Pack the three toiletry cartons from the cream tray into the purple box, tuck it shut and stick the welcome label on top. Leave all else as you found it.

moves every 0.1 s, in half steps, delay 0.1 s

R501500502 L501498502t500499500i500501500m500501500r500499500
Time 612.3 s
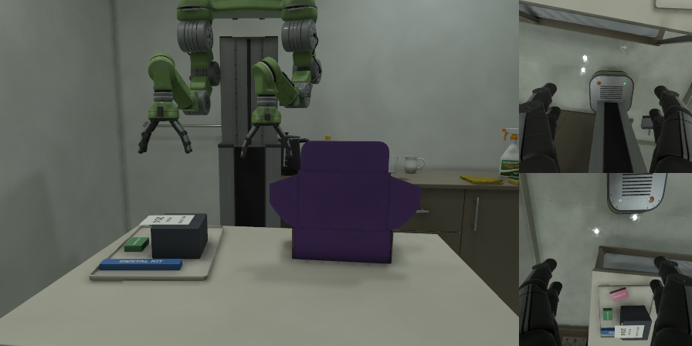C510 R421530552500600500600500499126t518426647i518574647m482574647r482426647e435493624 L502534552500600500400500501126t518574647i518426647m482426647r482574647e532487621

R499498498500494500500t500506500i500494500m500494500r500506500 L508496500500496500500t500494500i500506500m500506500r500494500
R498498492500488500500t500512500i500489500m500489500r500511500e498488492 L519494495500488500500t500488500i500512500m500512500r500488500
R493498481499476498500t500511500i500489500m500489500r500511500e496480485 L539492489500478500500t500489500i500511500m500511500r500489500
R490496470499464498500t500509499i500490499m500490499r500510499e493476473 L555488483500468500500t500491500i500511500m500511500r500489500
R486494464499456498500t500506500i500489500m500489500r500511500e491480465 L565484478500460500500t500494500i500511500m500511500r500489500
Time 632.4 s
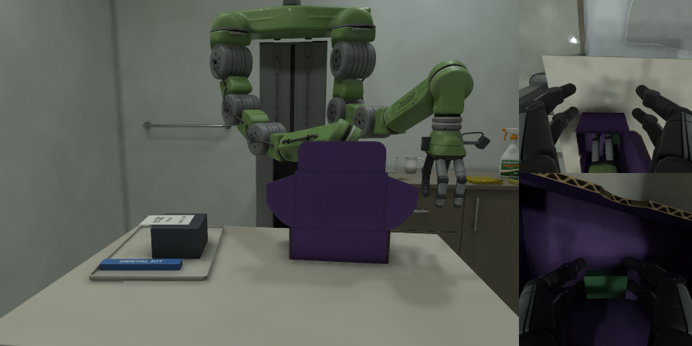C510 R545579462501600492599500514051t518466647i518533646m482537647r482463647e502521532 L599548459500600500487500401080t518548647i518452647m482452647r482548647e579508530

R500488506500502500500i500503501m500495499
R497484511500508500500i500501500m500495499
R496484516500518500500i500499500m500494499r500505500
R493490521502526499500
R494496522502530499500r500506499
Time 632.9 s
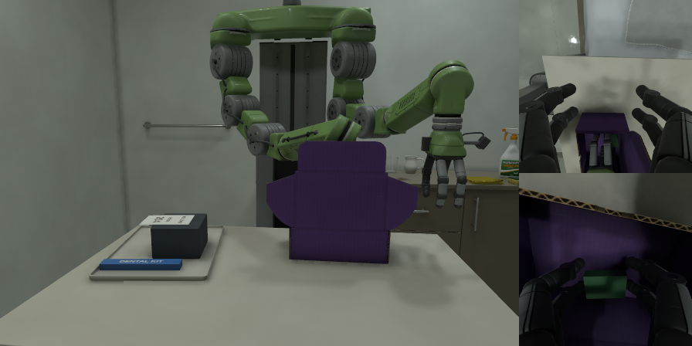C510 R545576464501600492600500509054t518465647i518536647m482536647r482463647e501521534 L599548459500600500487500401080t518548647i518452647m482452647r482548647e579508530

R493506519502524501500r500507499
R495510512502516501500m500494499
R498510507502508499500r500507499
R499510504t500498500i500503499m500496499r500505499
Rt500492500i500508500m500503500r500498500
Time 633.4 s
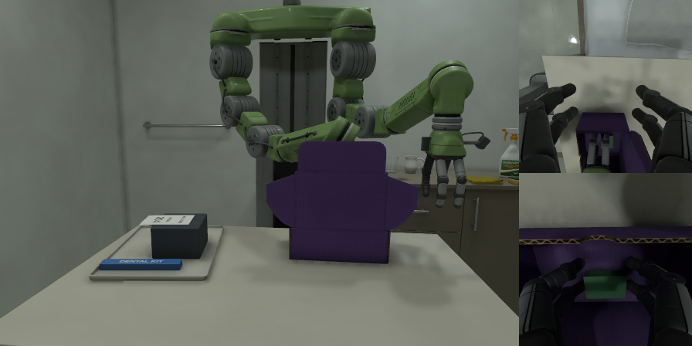C510 R543578468499600494599500488054t518465647i518535647m482536647r482463647e500523535 L599548459500600500487500401080t518548647i518452647m482452647r482548647e579508530

Ri500508500m500504500r500497500
R498498501m500504500r500496500
Rm500504500r500496500
Rm500504500r500496500
hold
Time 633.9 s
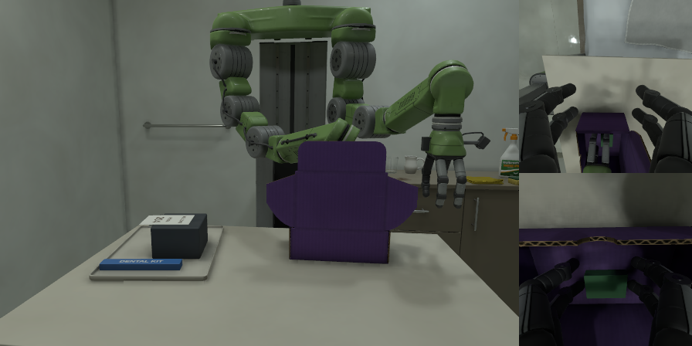C510 R543578468499600494599500488069t518458647i518542647m482540647r482460647e500523535 L599548459500600500487500401080t518548647i518452647m482452647r482548647e579508530

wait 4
R497498503
hold
R497498503
hold
hold
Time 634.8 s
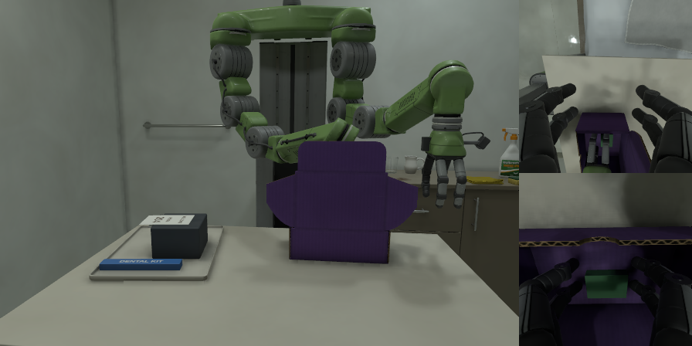C510 R543578468499600494599500488069t518457647i518543647m482543647r482457647e500523536 L599548459500600500487500401080t518548647i518452647m482452647r482548647e579508530

R497480503
R493456504t500497500i500503500m500503500r500497500
R481430507500498500500t500493500i500507500m500507500r500493500
R466414511500494500500m500506500
R441424520502490499500
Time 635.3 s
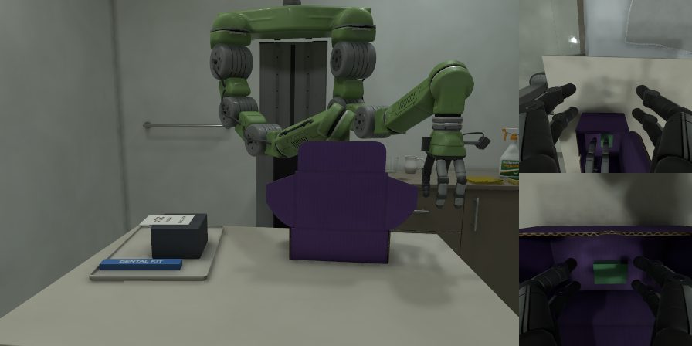C510 R540567469500600494599500490078t518453647i518547647m482547647r482453647e499522536 L599548459500600500487500401080t518548647i518452647m482452647r482548647e579508530

R418446527502488501500
R403468531502488501500
R393486533502488501500
R391496534505486503500
R391500534505486503500
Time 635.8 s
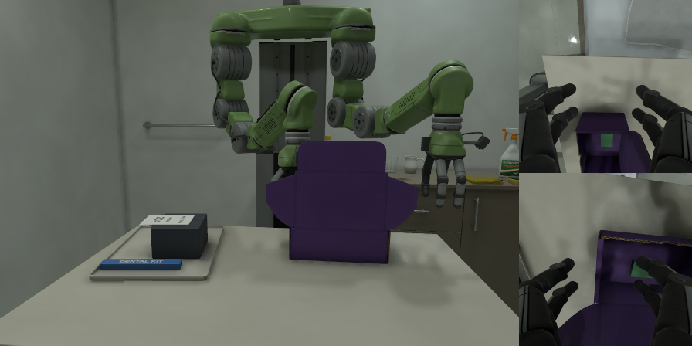C510 R516557476501600495600499501083t518451647i518549647m482549647r482451647e488521544 L599548459500600500487500401080t518548647i518452647m482452647r482548647e579508530

R391500534502486501500
R389500534502486501500
R389502534503486503500
R391502534503488503500
R391500534506488500500
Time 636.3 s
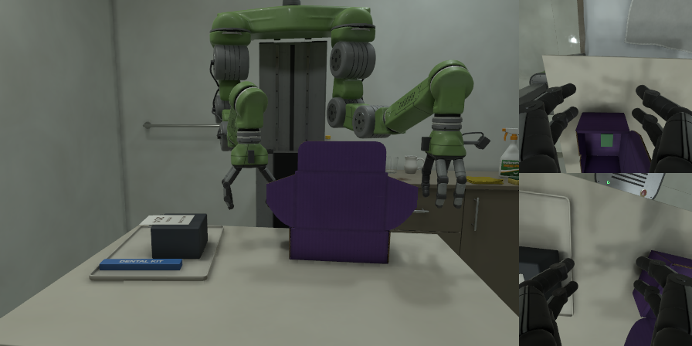C510 R487557484500600497599500514083t518451647i518549647m482549647r482451647e476521557 L599548459500600500487500401080t518548647i518452647m482452647r482548647e579508530

R391500534509486502500
R391502534511486501500
R389502534510486499500
R389502534510486497500
R391504534509486495500
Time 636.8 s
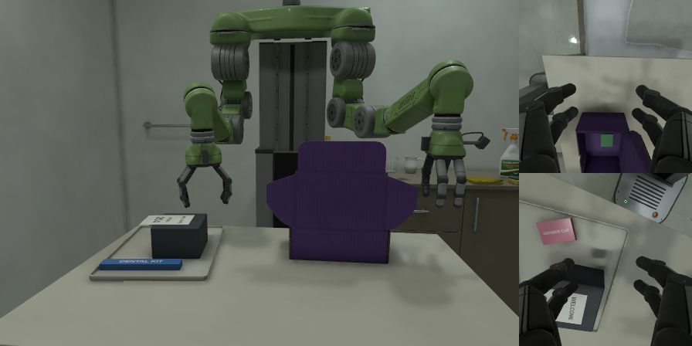C510 R458557492502600504596497526083t518451647i518549647m482549647r482451647e470516562 L599548459500600500487500401080t518548647i518452647m482452647r482548647e579508530

R395514533505488496500
R405524530500488500500
R430530523497492503500e490512509
R459528515495496504500
R482518509495498504500
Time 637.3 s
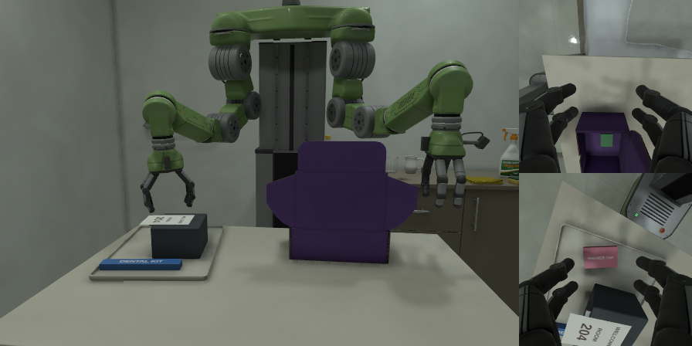C510 R434562499503600506593495535083t518451647i518549647m482549647r482451647e465514563 L599548459500600500487500401080t518548647i518452647m482452647r482548647e579508530

hold
hold
hold
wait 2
R501500502
hold
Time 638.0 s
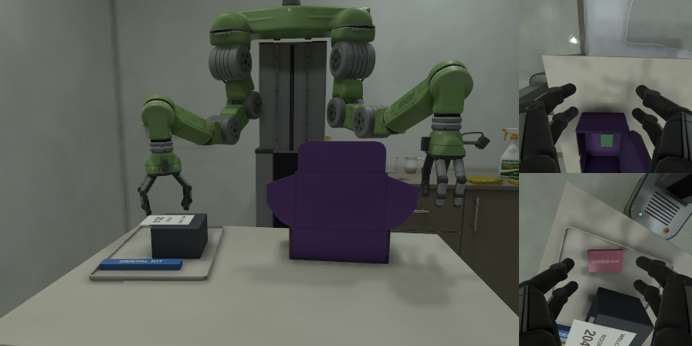C510 R433564499502600504593496536083t518451647i518549647m482549647r482451647e466516564 L599548459500600500487500401080t518548647i518452647m482452647r482548647e579508530

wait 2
R501516502
R501534502496500501500
R501548504495502504500
R499554504493502504500
R501542502
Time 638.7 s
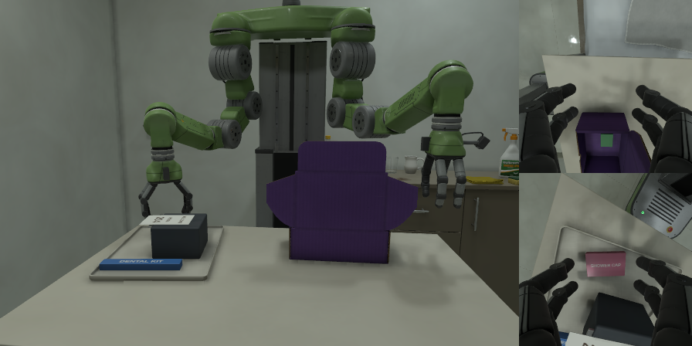C510 R433570499501600503593498536083t518451647i518549647m482549647r482451647e467520566 L599548459500600500487500401080t518548647i518452647m482452647r482548647e579508530

R501524502t500502500i500498500m500499500r500501500
R496510501498500501500t500505500i500496500m500495500r500505500
R494504500t500503500i500499500m500498500r500502500
R492502500i500498500m500498500r500502500
R492504500t500504500i500492500m500493500r500507500
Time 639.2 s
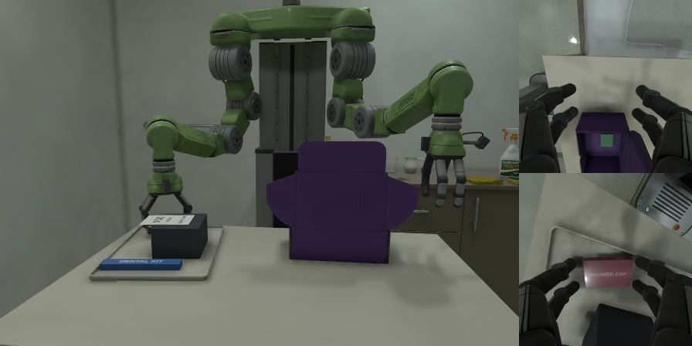C510 R432577499500600500594500535078t518454647i518548647m482546647r482454647e467524567 L599548459500600500487500401080t518548647i518452647m482452647r482548647e579508530

R491504498t500508499i500485499m500487499r500513499
R491506498t500510499i500482499m500486499r500514499
R492508500t500496500i500503500m500505500r500495500
R492510502t500493500i500505500m500507500r500493500
Rt500493500i500506500m500508500r500493500
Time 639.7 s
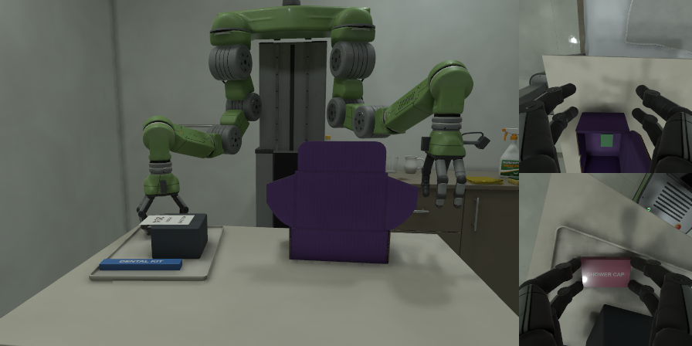C510 R430578498500600500594500535067t518459646i518542646m482541646r482459646e466524566 L599548459500600500487500401080t518548647i518452647m482452647r482548647e579508530

Rt500497500i500503500m500503500r500497500
Rt500500501i500501500
Rt500504500i500497500m500497500r500503500
Rt500506500i500495500m500495500r500505500
Ri500495500m500495500r500505500
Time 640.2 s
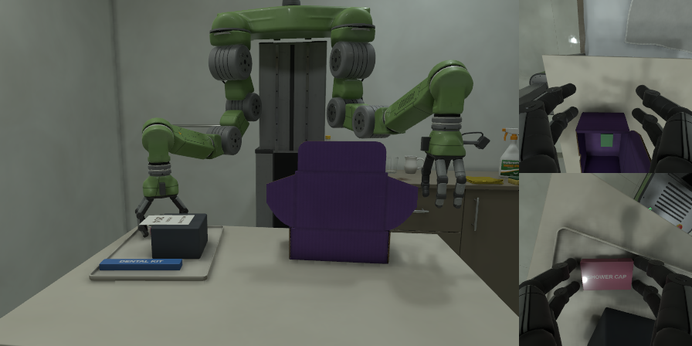C510 R430579498500600500594500535074t518455647i518545646m482546646r482454646e466525566 L599548459500600500487500401080t518548647i518452647m482452647r482548647e579508530

Rt500505500i500495500m500495500r500505500
R500500500t500505500i500495500m500495500r500505500
Rt500499500i500499500m500499500r500505500
Rt500502500i500495500m500495500
Rt500507499i500490499m500490499r500509499
Rt500511499i500485499m500485499r500514499
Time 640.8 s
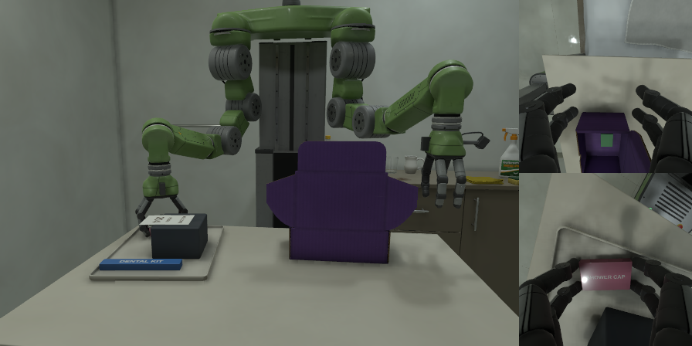C510 R430579498500600500594500535066t518459647i518541646m482541646r482459646e466525566 L599548459500600500487500401080t518548647i518452647m482452647r482548647e579508530

hold
Rr500514499
Ri500486498m500487498
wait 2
R501480502502500499500
R504458501503502497500
R514430498505504496500
R529414494506504498500
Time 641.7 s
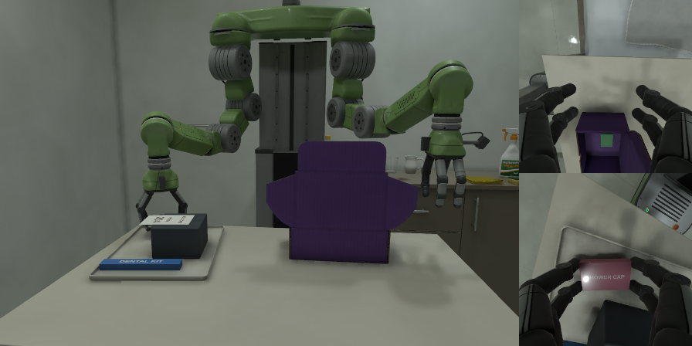C510 R431573498501600502594498534064t518460647i518540646m482540646r482460646e466523565 L599548459500600500487500401080t518548647i518452647m482452647r482548647e579508530

R557422489506508498500
R583442484506512498500
R599466481502512501500
R604484480499512502500
R606496479496512501500
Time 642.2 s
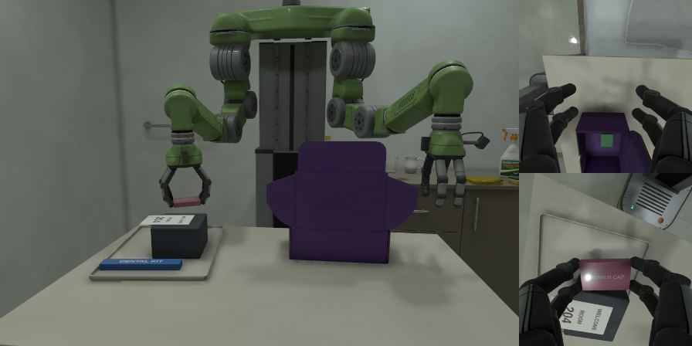C510 R450557494501600505597498526064t518460647i518540646m482540646r482460647e468515563 L599548459500600500487500401080t518548647i518452647m482452647r482548647e579508530

R608500479494514502500e518510497
R608500479494514500500e517504493
R608498479496512499500e517500487
R608498479498512499500e519498478
R608500479498512499500e523500469
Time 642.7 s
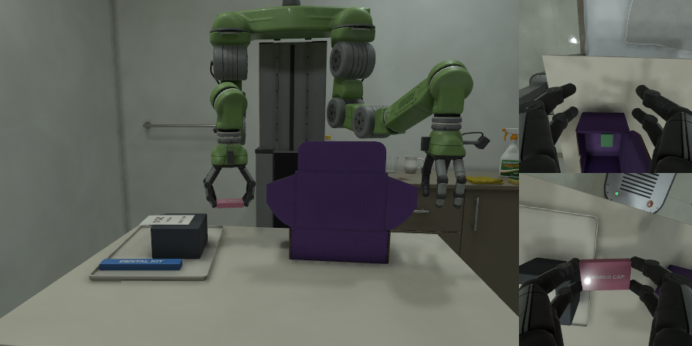C510 R480557488499600501599501514064t518460647i518540646m482540646r482460647e473516562 L599548459500600500487500401080t518548647i518452647m482452647r482548647e579509530

R610500478499514498500
R610500476499514498500
R608498477497512497500
R608498479497512497500
R608498479499512498500
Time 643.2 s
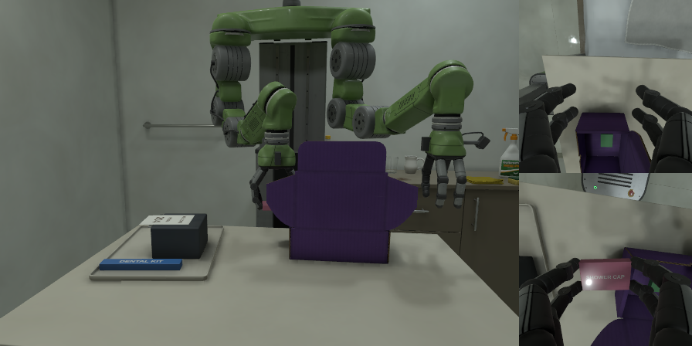C510 R509557482499600500600501502064t518460647i518540646m482540646r482460647e481517552 L599548459500600500487500401080t518548647i518452647m482452647r482548647e579509530

R608500477499512498500
R606500477499514498500
R602500478498512499500
R581502484498510499500
R553502490
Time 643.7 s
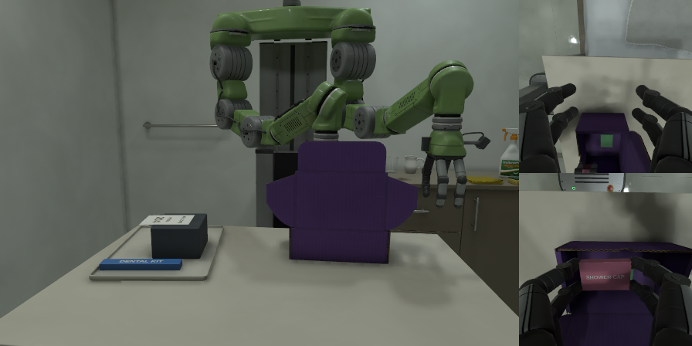C510 R538557477499600500599501490064t518460647i518540646m482540646r482460647e496516539 L599548459500600500487500401080t518548647i518452647m482452647r482548647e579509530

R524500498499502496500
R504498501
hold
hold
R499512502
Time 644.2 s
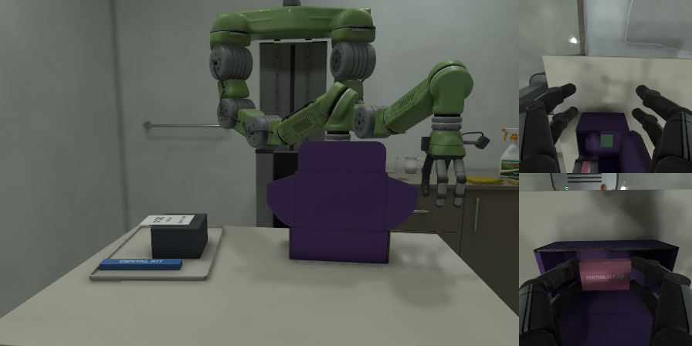C510 R543558476500600500599500488064t518460647i518540646m482540646r482460647e500516537 L599548459500600500487500401080t518548647i518452647m482452647r482548647e579509530

R499528502
R498550501e495516505
R499568502
R497572503
R499564502
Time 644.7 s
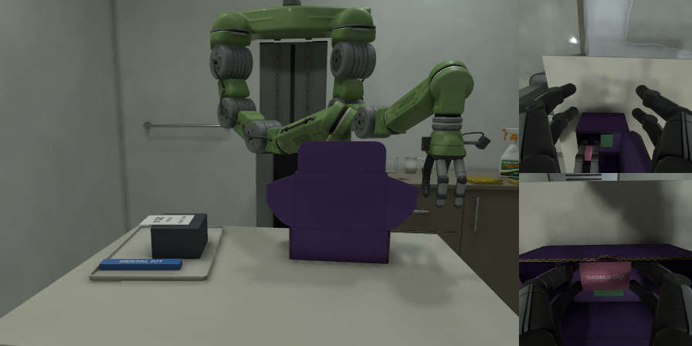C510 R543568476500600500599500488064t518460647i518540646m482540646r482460647e499519538 L599548459500600500487500401080t518548647i518452647m482452647r482548647e579508530

R499544502
R499522502t500507499i500490499m500490499r500510499
R499508502t500502500i500497500m500497500r500504500
Rt500499500i500501500m500501500r500499500
Rt500499500i500501500m500501500r500499500
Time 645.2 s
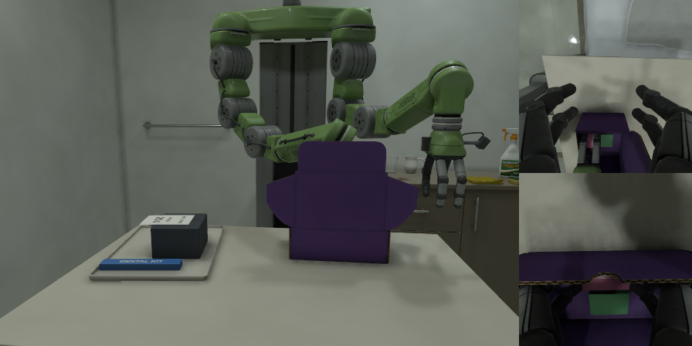C510 R543579476500600500599500488066t518459647i518541647m482541647r482459647e499523539 L599548459500600500487500401080t518548647i518452647m482452647r482548647e579509530

Rt500498500i500501500m500501500r500498500
Rt500498500i500502500m500502500r500498500
Rt500495500i500505500m500505500r500494500
Rt500495500i500506500m500507500r500492500
Ri500504500m500507500r500492500
Rm500505500r500494500
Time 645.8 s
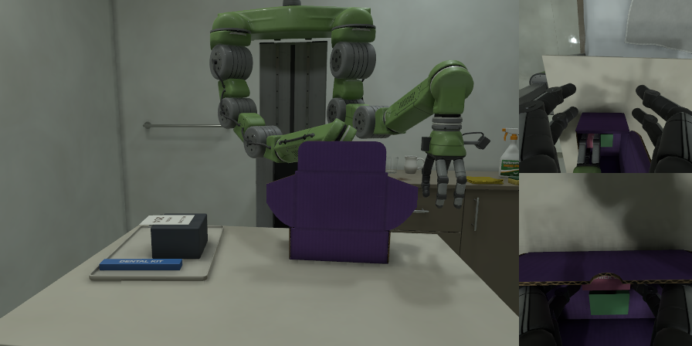C510 R543579476500600500599500488078t518453647i518547647m482547647r482453646e499523539 L599548459500600500487500401080t518548647i518452647m482452647r482548647e579509530

Rr500496500
Rm500502500
hold
Rr500499500
Rm500499500r500500501
R499496502r500501500
R499480502m500498500
R498458501m500498500r500502500
R498428501r500502500
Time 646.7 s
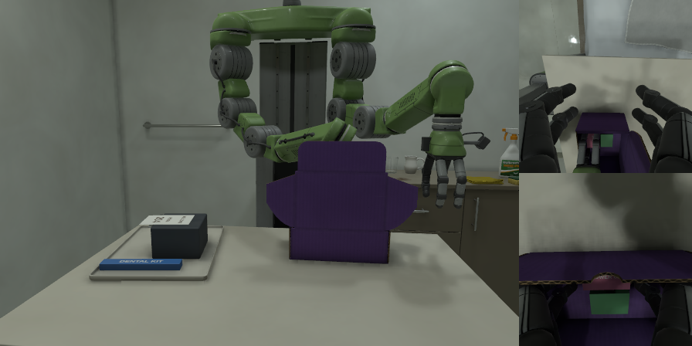C510 R543577476500600500599500488079t518452647i518548647m482550647r482450647e499523539 L599548459500600500487500401080t518548647i518452647m482452647r482548647e579509530

R494408502t500501500i500497500m500497500r500503500
R480408501500494500500t500507500i500492500m500492500r500508500
R459422501501486502500t500511500i500488500m500488500r500512500
R434448501501476502500i500488500m500488500r500512500
R415474500502468499500t500510500i500488500m500488500r500512500
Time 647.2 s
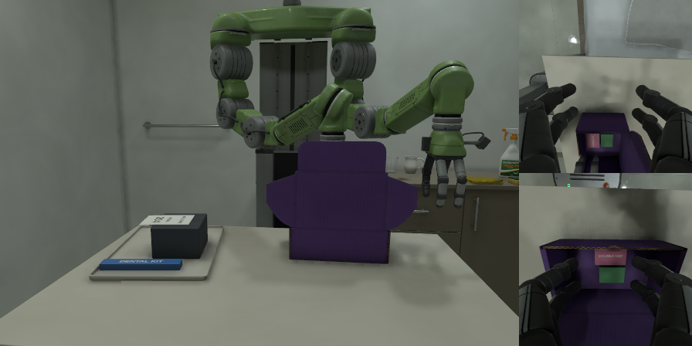C510 R539556475500600499600500493066t518459647i518541647m482542647r482458647e498515538 L599548459500600500487500401080t518548647i518452647m482452647r482548647e579509530

R404492499502464499500t500501500i500498500m500498500r500502500
R402498500501464502500t500506499i500493499m500493499r500507499
R404500499501464502500t500504500i500496500m500496500r500504500
R404500499501464502500t500505500m500496500r500505500
R404500497501464502500t500502500i500497500m500497500r500503500
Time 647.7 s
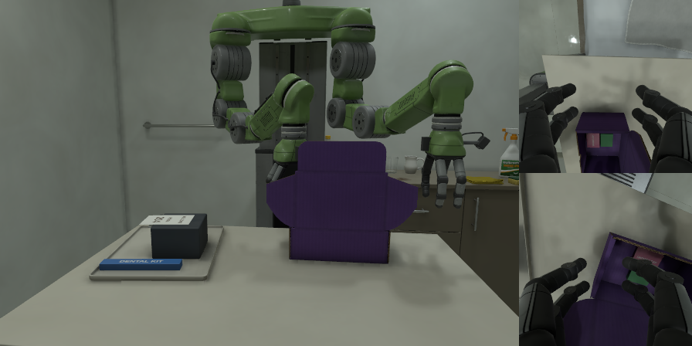C510 R514553474501600500597499525045t518469646i518529646m482530646r482469646e486513543 L599548459500600500487500401080t518548647i518452647m482452647r482548647e579509530

R403500495500464500500t500505499i500491498m500491498r500508498
R405498493500464500500t500501500i500501500m500499500r500500501
R406500490499464502500i500503501m500502501r500498501
R406500484499464502500
R405498480501464502500
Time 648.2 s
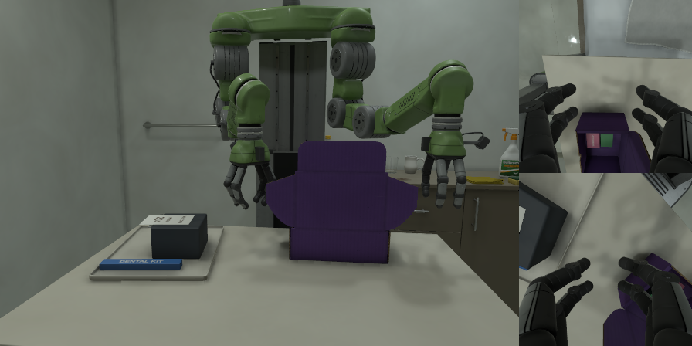C510 R489553472501600500583499556039t518472646i518527646m482526646r482473647e477511546 L599548459500600500487500401080t518548647i518452647m482452647r482548647e579509530

R408498475500464500500
R412498472498464501500e472480474
R412500468498464501500e473476468 Le499500498
R413498464499464502500
R415498461499464502500
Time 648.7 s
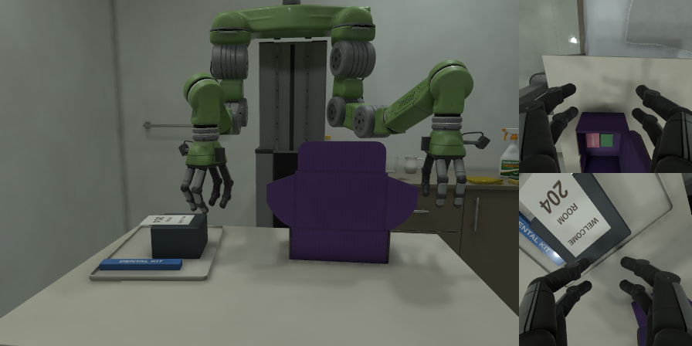C510 R464553464501600500559499581041t518472646i518528647m482528647r482472647e469506539 L599548459500600500487500401080t518548647i518452647m482452647r482548647e579508530

R416498459498464501500
R418500456498464501500
R417500454498464501500
R419504454498464501500
R422512457498464501500
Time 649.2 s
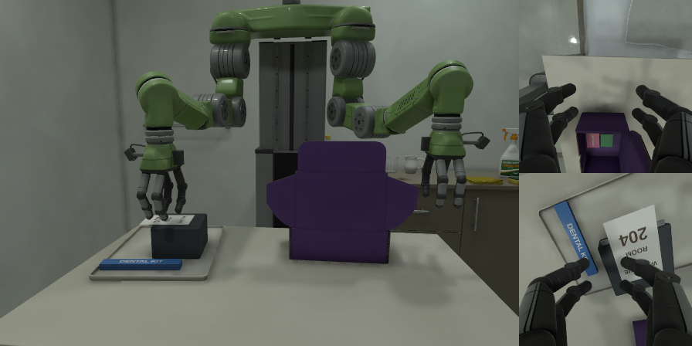C510 R441554451501600501528499596041t518472646i518528647m482528647r482472647e459499526 L599548459500600500487500401080t518548647i518452647m482452647r482548647e579509530

R432530463496466501500e463496454
R444546468497472503500
R464548481499482502500
R483536490
R496522499
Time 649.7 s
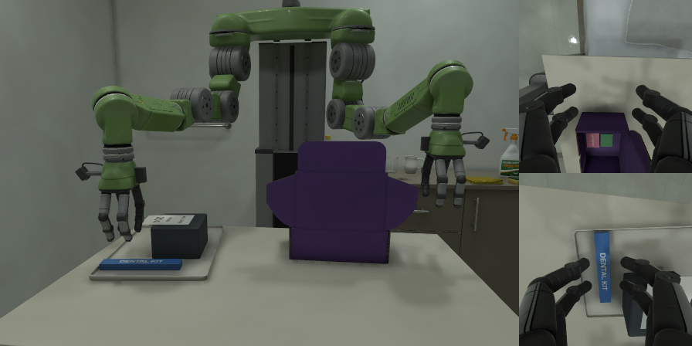C510 R424563441500600501501499600041t518472646i518528647m482528647r482472647e450496514 L599548459500600500487500401080t518548647i518452647m482452647r482548647e579509530

hold
R503500503498500501500
hold
R501500502
R500508500
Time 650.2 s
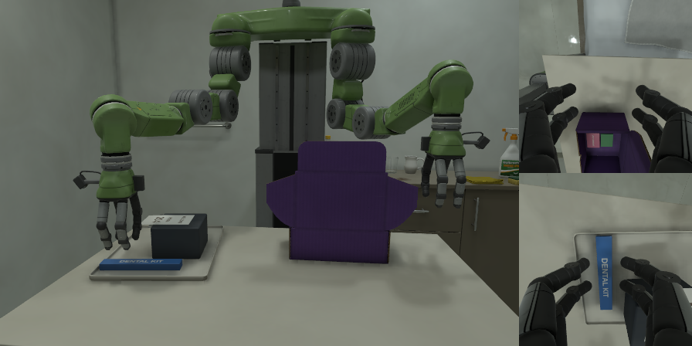C510 R423566441500600500500500600041t518472646i518528647m482528647r482472647e449497514 L599548459500600500487500401080t518548647i518452647m482452647r482548647e579509530

R501520502
R501534504
R501544504
R501542504
R501532502t500502500i500496500m500497500r500503500
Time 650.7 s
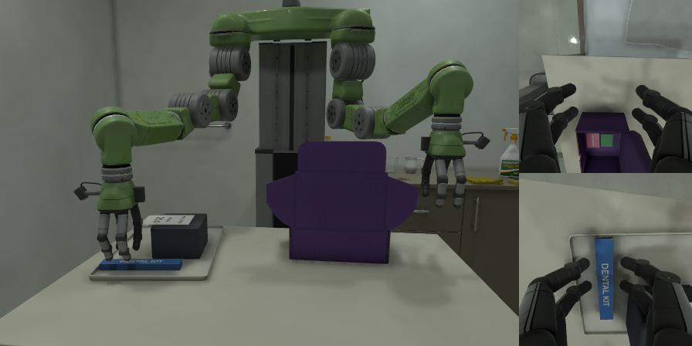C510 R423572441500600500500500600041t518472646i518528647m482528647r482472647e449500513 L599548459500600500487500401080t518548647i518452647m482452647r482548647e579509530

R501520502t500505500i500494500m500495500r500506500
R501510504m500495500
R501504504t500505500i500494500m500495500r500506500
Rt500504500i500494500m500495500r500506500
Rt500504500i500494500m500495500r500506500
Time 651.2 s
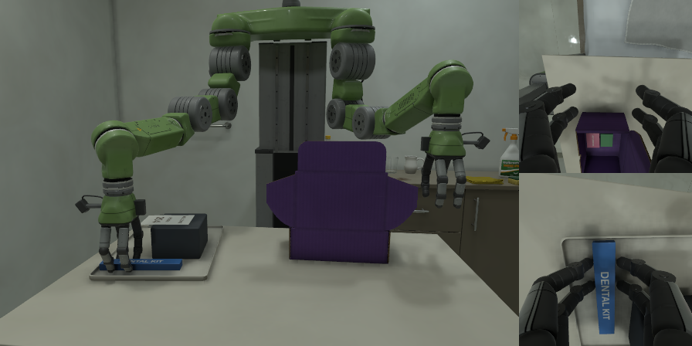C510 R423578441500600500500500600030t518477646i518522647m482523647r482477647e449502513 L599548459500600500487500401080t518548647i518452647m482452647r482548647e579509530

Rt500502501i500499500m500494500r500501500
Rt500503499i500494498m500495498r500505498
Rt500506497i500489496m500490496r500511496
Rt500509496i500485494m500487494r500516494
Ri500486495r500515495
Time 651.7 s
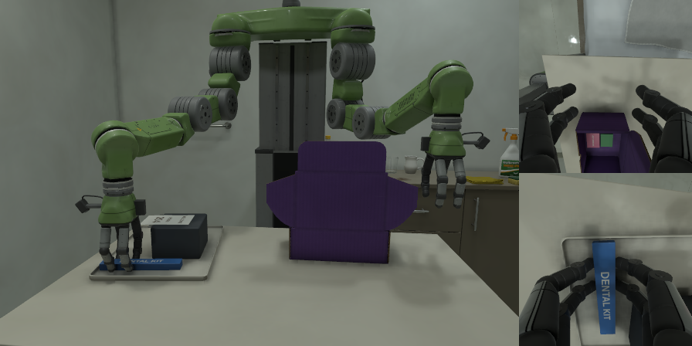C510 R423579441500600500500500600024t518479646i518519647m482519646r482480647e449502513 L599548459500600500487500401080t518548647i518452647m482452647r482548647e579509530

Rm500488496
hold
hold
R501496504
hold
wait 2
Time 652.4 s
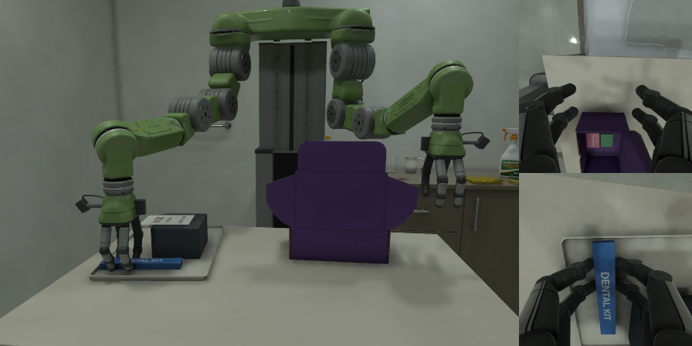C510 R423578441500600500500500600023t518480646i518519646m482519646r482481647e449502513 L599548459500600500487500401080t518548647i518452647m482452647r482548647e579509530

R501480502
R503458503
R510430508
R521412515
R540414524500502500500
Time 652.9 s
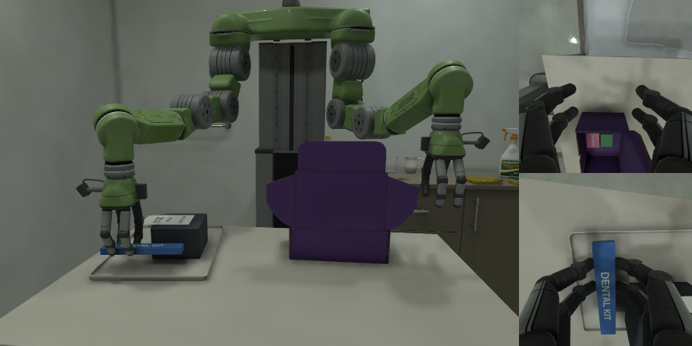C510 R424570442500600500500500600023t518480646i518519646m482519646r482481647e450500515 L599548459500600500487500401080t518548647i518452647m482452647r482548647e579509530

R559430536
R577456545502502499500
R588476550502504499500
R593492553
R595498553503502497500
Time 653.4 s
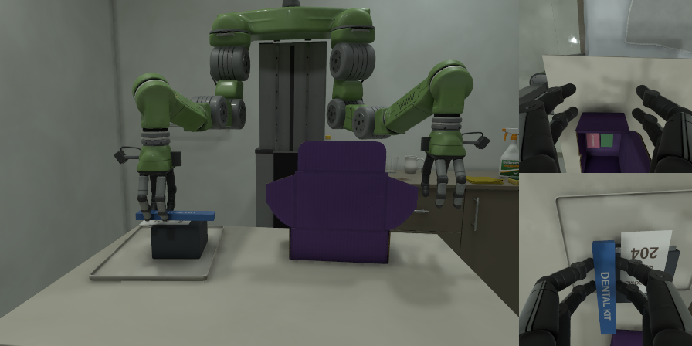C510 R443554453499600499503501600023t518480646i518519646m482519646r482481647e460501527 L599548459500600500487500401080t518548647i518452647m482452647r482548647e579509530

R595500551503504497500
R594500549502504499500
R598500546
R599500543502502499500
R600502539501504498500
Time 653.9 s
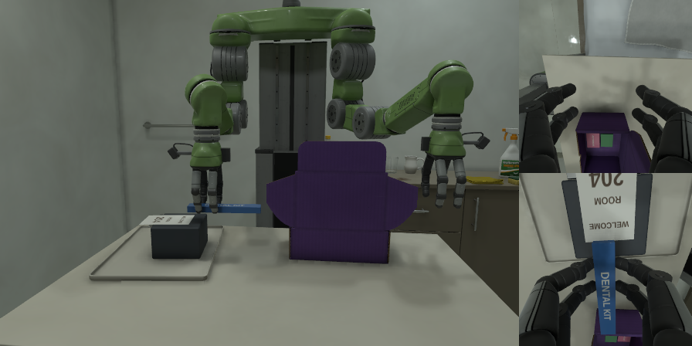C510 R469554466499600499505501600023t518480646i518519646m482519646r482481647e470506541 L599548459500600500487500401080t518548647i518452647m482452647r482548647e579509530

R601502535
R604500530502502499500
R604500525502504499500
R603500520
R604500515499502498500
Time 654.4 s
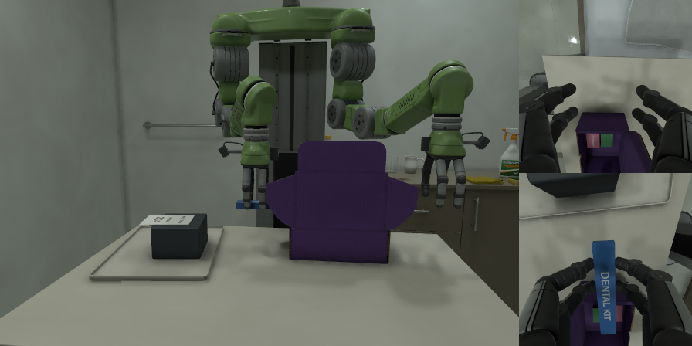C510 R497554474499600500509500600023t518480646i518519646m482519646r482481647e479509547 L599548459500600500487500401080t518548647i518452647m482452647r482548647e579509530

R602498509499504498500
R602498503
R600502493499502498500
R591506483499502498500e546488463
R567512480499502498500
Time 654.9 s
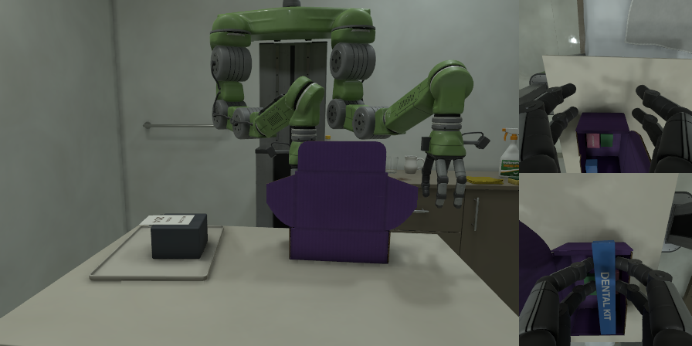C510 R522555475499600500511500599023t518480646i518519646m482519646r482481647e489510542 L599548459500600500487500401080t518548647i518452647m482452647r482548647e579509530

R541514485499502498500
R517508493
R502500499
hold
hold
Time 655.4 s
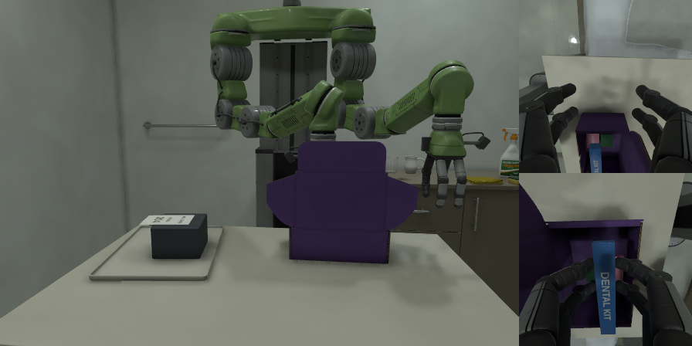C510 R533557472500600500512500599023t518480646i518519646m482519646r482481647e495508537 L599548459500600500487500401080t518548647i518452647m482452647r482548647e579509530

hold
hold
R496500501
R496500499
R496500501
